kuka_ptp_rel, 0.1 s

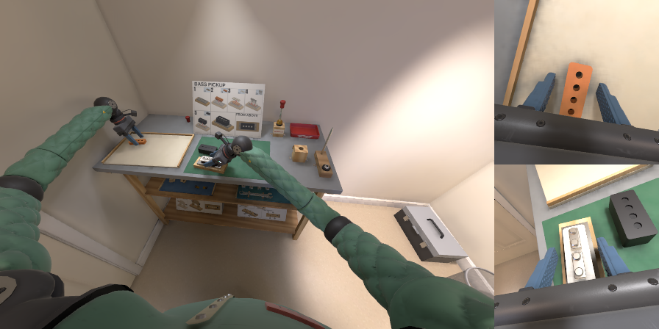R joints 39 10 -53 102 -124 63 -18, 699 260 46, 13 79 -59, 99 -17 0, 60. L joints 49 59 -38 64 -98 92 -84, 832 714 31, 5 -29 -96, -98 -18 0, 62. Torso joints 726. Base. Camera 145 16 604, 70 7 -71, 11 -99 0

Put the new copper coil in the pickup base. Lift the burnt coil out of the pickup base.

R: PTP_REL {A1 0.03, A2 -0.01, A3 0.01, A4 -0.05, A5 0.04, A6 0.00, A7 -0.03}
